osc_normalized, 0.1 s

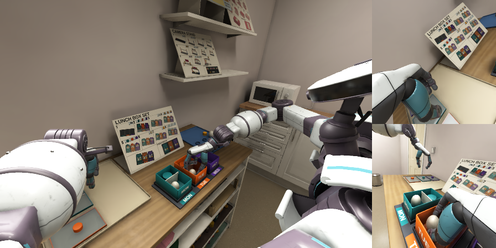R 588 -3 55, -13 40 -91, 76 62 16, 24, tips 21 27 153, 22 87 155, 9 55 79. L 755 410 155, 0 0 -100, -92 39 0, 43, tips 22 -26 153, 34 -90 155, 9 -90 154. Base. Camera 178 552 628, 60 -69 -41, -73 -68 7

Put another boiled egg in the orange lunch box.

[0.000, 0.000, 0.013, 0.000, 0.000, 0.000, 0.50, 0.000, 0.000, 0.000, -0.004, 0.006, -0.001, 0.000, 0.000, 0.000, 0.000, 0.000, 0.000, 0.000, 0.000, 0.000, 0.26, 0.000, 0.000, 0.000, 0.000, 0.000, 0.000, 0.000, 0.000, 0.000, 0.000, 0.000, 0.000]
